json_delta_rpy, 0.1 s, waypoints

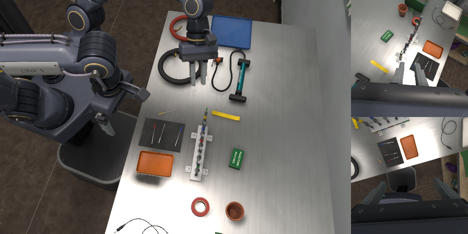R 415 -162 337, 0 0 -100, 0 -100 0, 110. L 560 62 263, 23 -51 -83, -83 -55 11, 22. Camera 679 -419 939, -18 44 -88, 93 37 -1

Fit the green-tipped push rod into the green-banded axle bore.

{"right": {"position": {"x": 0.0, "y": 0.1, "z": 0.3}}, "left": {"position": {"x": 46.9, "y": -36.6, "z": -32.5}, "rotation": {"roll": -6.2, "pitch": -11.0, "yaw": -16.9}}}
